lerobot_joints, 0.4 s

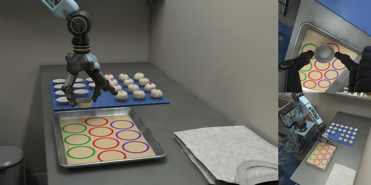R joints 15 8 0 126 1 44 -41, 525 -120 92, 3 1 -100, 91 42 3, 65, tips 0 -46 176, 30 119 162, 0 42 178, -30 119 162. Torso joints 383. Base. Camera 367 -1397 523, 26 92 -30, 96 -27 3
{"j1.pos": 14.9, "j2.pos": 8.1, "j3.pos": -0.1, "j4.pos": 126.4, "j5.pos": 1.3, "j6.pos": 44.0, "j7.pos": -40.5, "grip.pos": 43, "thumb_x.pos": 0.0, "thumb_y.pos": -46.3, "thumb_z.pos": 175.6, "index_x.pos": 30.3, "index_y.pos": 119.1, "index_z.pos": 161.9, "middle_x.pos": 0.0, "middle_y.pos": 42.2, "middle_z.pos": 177.9, "ring_x.pos": -30.3, "ring_y.pos": 119.1, "ring_z.pos": 161.9, "t1.pos": 383.0, "forward.pos": 0.0, "left.pos": 0.0, "turn_left.pos": 0.0}

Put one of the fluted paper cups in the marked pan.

{"j1.pos": 19.4, "j2.pos": 10.7, "j3.pos": -2.4, "j4.pos": 122.9, "j5.pos": 2.2, "j6.pos": 45.0, "j7.pos": -47.8, "grip.pos": 41, "thumb_x.pos": 0.0, "thumb_y.pos": -45.8, "thumb_z.pos": 175.9, "index_x.pos": 30.3, "index_y.pos": 122.0, "index_z.pos": 159.3, "middle_x.pos": 0.0, "middle_y.pos": 41.5, "middle_z.pos": 177.8, "ring_x.pos": -30.3, "ring_y.pos": 122.0, "ring_z.pos": 159.3, "t1.pos": 383.0, "forward.pos": -0.1, "left.pos": 0.0, "turn_left.pos": 0.0}
